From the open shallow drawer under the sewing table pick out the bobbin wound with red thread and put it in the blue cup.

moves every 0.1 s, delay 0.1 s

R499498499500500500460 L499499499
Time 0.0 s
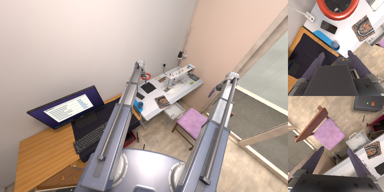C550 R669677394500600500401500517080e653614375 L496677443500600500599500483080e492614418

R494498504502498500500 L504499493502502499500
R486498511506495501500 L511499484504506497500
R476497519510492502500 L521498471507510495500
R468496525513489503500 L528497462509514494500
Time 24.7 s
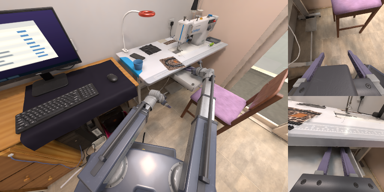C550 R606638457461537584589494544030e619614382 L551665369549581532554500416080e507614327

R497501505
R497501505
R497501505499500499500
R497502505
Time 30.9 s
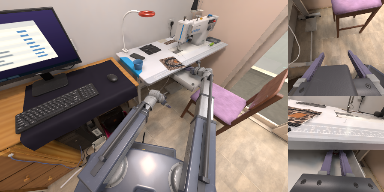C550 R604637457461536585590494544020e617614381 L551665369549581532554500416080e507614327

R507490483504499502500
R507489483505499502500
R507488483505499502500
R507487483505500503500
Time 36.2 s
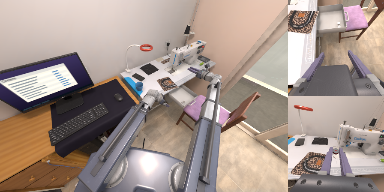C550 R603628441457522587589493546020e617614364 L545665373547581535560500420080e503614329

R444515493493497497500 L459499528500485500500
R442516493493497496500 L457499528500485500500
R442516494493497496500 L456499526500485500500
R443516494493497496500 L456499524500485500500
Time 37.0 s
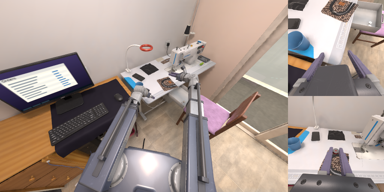C550 R562640436453540579585495553020e586614363 L514665390531581550585500447080e488614335

R443515493493497496500 L452499516500485500500
R443514493493497497500 L452499514500485501500
R443514493493497497500 L452499511500485501500
R443514493493497497500 L451499510500485500500
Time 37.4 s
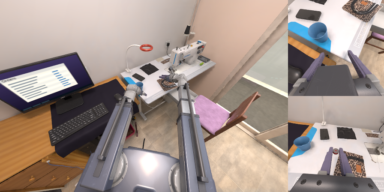C550 R540646434453550573582495557020e568614363 L495665396521581555594500465080e479614337

R443514494493497496500 L451499508500485500500
R443513494493497496500 L451499507500485500500
R443513494493496497500 L451499505500485501500
R444513493493496497500 L450499503500486501500
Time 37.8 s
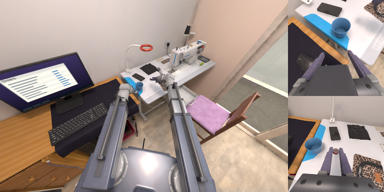C550 R516652431453559565580497560020e546614365 L474665400509581558599499486080e468614338

R443513493493497497500 L449499501500485501500
R445512493493497496500 L451499500500485500500
R453509494494497497500 L460498501500487500500
R465507495496498498500 L470498502500491500500
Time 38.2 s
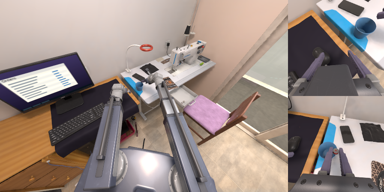C550 R495657429453567557577499564020e529614368 L456665400498581559600499505080e460614338

R481503497497499499500 L484499502500495501500
L493499501
hold
hold
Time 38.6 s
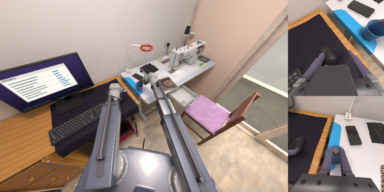C550 R490658428453569555576500565020e524614369 L452665401494581559600500509080e458614339

L501499499
hold
hold
L502499499
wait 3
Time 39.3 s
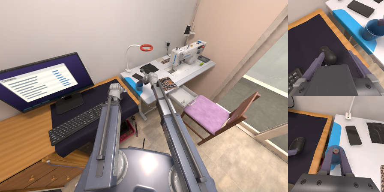C550 R490658428453569555576500565020e524614369 L452665400494581559600500509080e458614339

R500505500497500497500
R500512500494500494500
R500518500490500492500
R500520500488500490500
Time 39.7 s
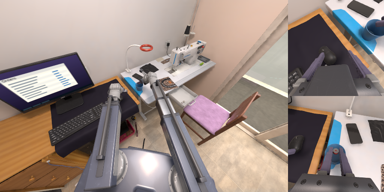C550 R490661428457574552576499565020e523614370 L452665400494581559600500509080e458614339

R500521499487500489500
R501519499487500489500
R502517498487500490500
R502515498488500490500
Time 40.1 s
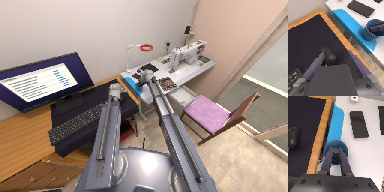C550 R490669428469588537576500565020e516614380 L452665400494581558600500509080e458614339

R501514498488500489500
R501512499488500489500
R501509499489500491500
R501506499491500493500
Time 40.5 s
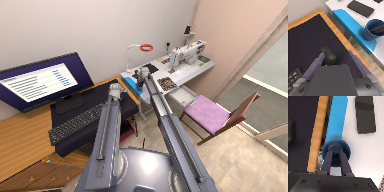C550 R491674427482596523576499565020e509614389 L452665400495581558600500509080e458614339

R501503499495500496500
hold
hold
hold
R500499500500500500510
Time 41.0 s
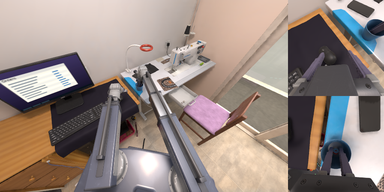C550 R491675427485597518576500565020e507614392 L452665400495581559600500509080e458614339

R500499500500500500506
hold
hold
R500497499502500502500
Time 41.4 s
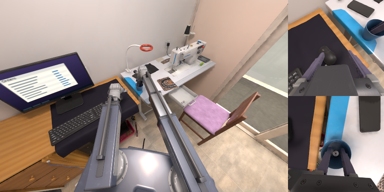C550 R491675427485597518576500565029e507614392 L452665400495581558600500509080e458614339

R500495500505500505500
R500491500509500508500
R500488500512500510500
R500485500513500511500
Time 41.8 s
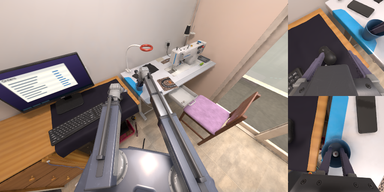C550 R491673427477593528576500565026e512614386 L452665400495581558600500509080e458614339

R500483500513500511500
R500480501514500511500
R500478500514500512500
R499476500514500512500
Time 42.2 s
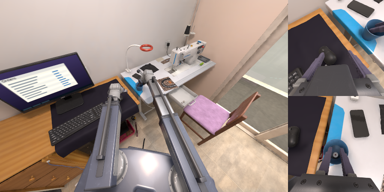C550 R490667428465584541576500565026e517614379 L452665400495581559600500509080e458614339

R500475500513500512500
R500475500513500511500
R500477500511500509500
R500482500508500507500
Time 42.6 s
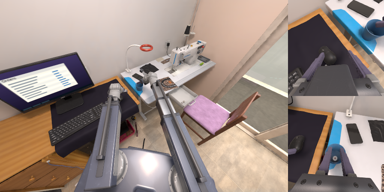C550 R490657428453568556576500565026e525614368 L452665400495581559600500509080e458614339

R500490500504500504500
hold
R500498500
hold
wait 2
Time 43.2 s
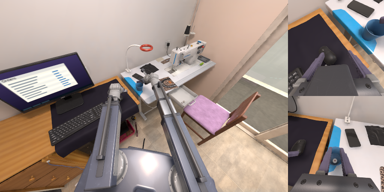C550 R490655428451565558576500565026e526614367 L452665400495581559600500509080e458614339

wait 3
R513499495 L512499499500503500500
R527499489 L524499498500507500500
R543499483500501500500 L538499498500511500500
R550500480500501499500 L545499499500513500500
R555500478500502499500 L550499499500515500500
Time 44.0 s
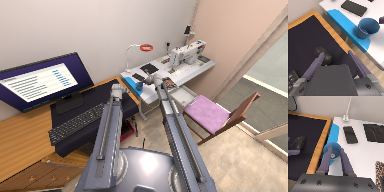C550 R499655424451565558577500564026e533614363 L460665400499581559600500502080e462614338

R556500478 L551499497500515500500
R556501478499502499500 L550499495500515499500
R556502478 L550499494500515499500
R555503478498501499500 L550499492500515499500
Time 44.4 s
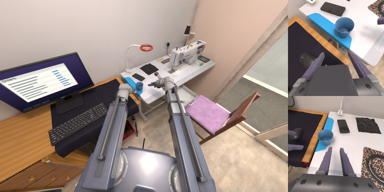C550 R523655415453566559578500563026e553614352 L481665399512581558598500480080e473614338

R555504478498501498500 L549499490500515500500
R556504479498501498500 L548499488500515500500
R556504478497501498500 L548499487500515500500
R557505478497501498500 L548499485500514499500
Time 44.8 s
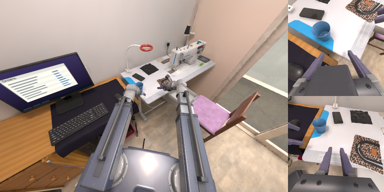C550 R544657407455568558579500562026e570614345 L500665395523581554592500461080e482614336

R556505478497502498500 L547499483500514499500
R555504478498502498500 L546499481500515500500
R555504478498501498500 L546499480500515500500
R556505478497501498500 L545499478500515500500
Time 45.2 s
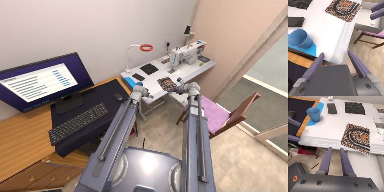C550 R563658399457570557580500560026e581614340 L516665390531581550585500447080e488614335

R556505479497501498500 L545499477500515499500
R555505479497501498500 L543499475500515499500
R555504478497501497500 L542499474499515499500
R556504478 L541499471500515500500
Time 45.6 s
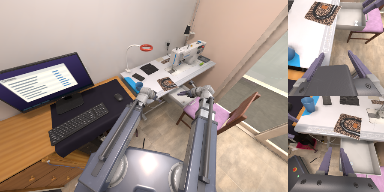C550 R587660390460573555580500559026e601614334 L535665380542581542571500429080e499614330

R554504478498501498500 L539499471500515500500
R545504482498501498500 L533500476500513499500
R533503487 L525500484499510499500
R518501493 L514499492
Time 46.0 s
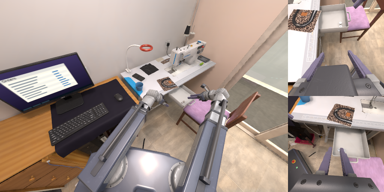C550 R606662382462576553581500558026e615614329 L549665370548581533557500418080e506614328

L505499497500502500500
hold
hold
hold
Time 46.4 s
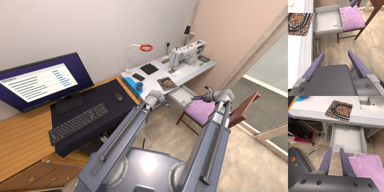C550 R609662381463576553581499558026e617614329 L551665368549581532554500416080e507614327

hold
L499499501
R498499501 L498499501
L498499501
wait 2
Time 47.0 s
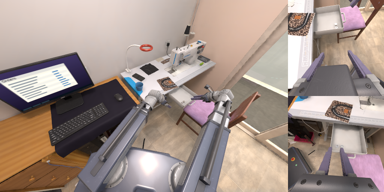C550 R609662381463576553581499558026e616614329 L551665369549581532554500416080e507614328

R500500500
R500502500 L499502500
R500508500e500508500 L499507500e499508501
R500515500e500516500 L499515500e499516501
R499522500e499521501 L500522500e501521501
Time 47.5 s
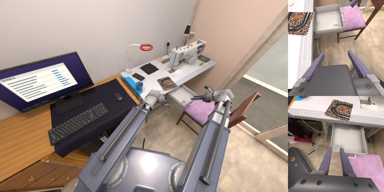C550 R609662381463576553581499558026e616614329 L551665369549581532554500416080e507614328

R499528500e498525502 L500528500e502525502
R499532500e498526503 L500532500e503526503
R500531500e498525503 L499531500e503525503
R500529500e499525501 L500529500e501525501
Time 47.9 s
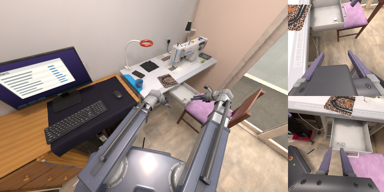C550 R609663381463577552581499558026e616613329 L551666369548582531554500416080e507613328

R500528500e500525501 L500528500e500525501
R500528500e500525500 L500528500e500525501
R500528500e500525500 L499528500e500525501
R499528500e499525500 L499528500e500525501
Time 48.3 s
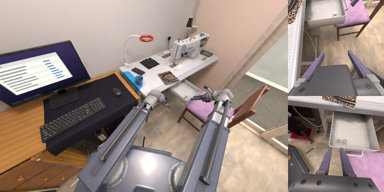C550 R609663382464578551581499558026e616613330 L551666369548582531554500416080e507613328

R499528500e499525500 L499528500e500525501
R499527500e499525500 L500527500e500525500
R500524500e501525498 L500524500e498525499
R500517500e501520498 L500517500e497520498
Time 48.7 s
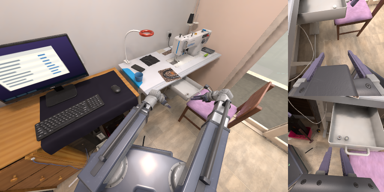C550 R609663382463577552581499558026e616614329 L551665369549582531554500416080e507614328

hold
hold
hold
hold
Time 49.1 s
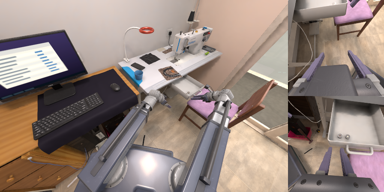C550 R609662382463576553581499558026e616614329 L551665369549581532554500416080e507614328

hold
R497499503
R495499506
R493499509
R493500510
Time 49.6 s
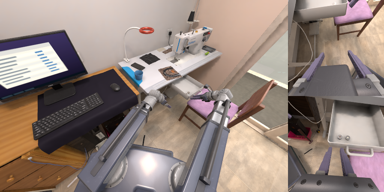C550 R607662383463576553581499558026e615614331 L551665369549581532554500416080e507614328

R492500511
R491499511
R490499514500500500500
R490499514
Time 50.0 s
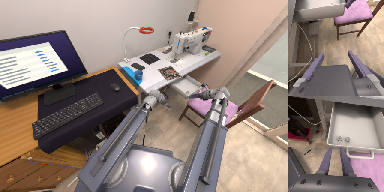C550 R605662387463576553581499558026e613614334 L551665369549581532554500416080e507614328

R490499513
R491499512
R492499511
R494499509
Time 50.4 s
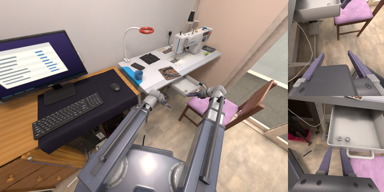C550 R602662391463577553581499558026e611614337 L551665369549581532554500416080e507614328

R496499506
hold
hold
hold
R500499494
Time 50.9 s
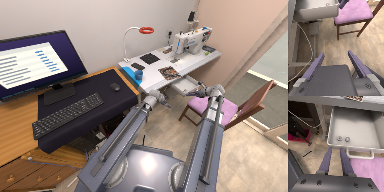C550 R601662392463577553581499558026e610614338 L551665369549581532554500416080e507614328

R501499484
R504499470
R506499460
R507499456
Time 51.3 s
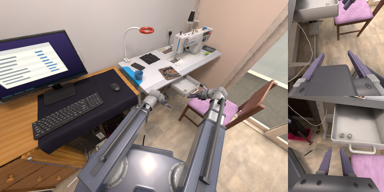C550 R602662385463576553581499558026e611614333 L551665369549581532554500416080e507614328

R507499456
R506499464
R505499472
R502500485
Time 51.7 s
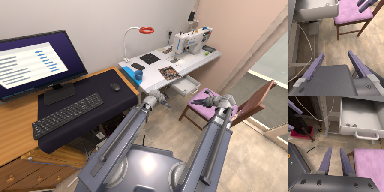C550 R605662368463576553581499558026e612614316 L551665369549581532554500416080e507614328

R501500494
hold
hold
hold
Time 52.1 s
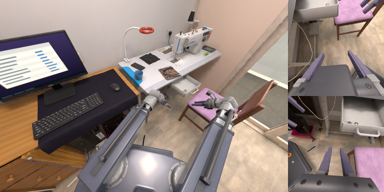C550 R606662366463576553581499558026e612614315 L551665369549581532554500416080e507614328

hold
R500499500
hold
hold
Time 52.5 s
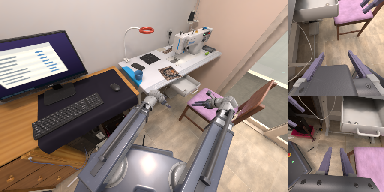C550 R606662366463577553581499558026e612614315 L551665369549581532554500416080e507614328

hold
hold
hold
hold
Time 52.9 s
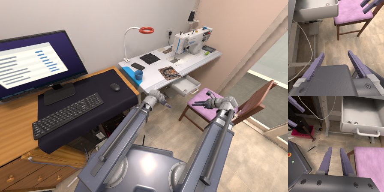C550 R606662366463576553581499558026e612614315 L551665369549581532554500416080e507614328

done
